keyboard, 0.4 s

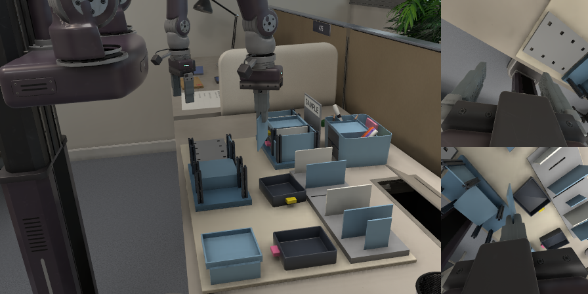R 86 324 960, 1 100 0, 95 -1 -32, 2. L -144 358 1315, -1 100 -1, 48 0 -88, 94. Base. Camera 534, -2 39 92, 100 5 0

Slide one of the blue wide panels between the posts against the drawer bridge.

R> a42 r9 w19 q16 x2
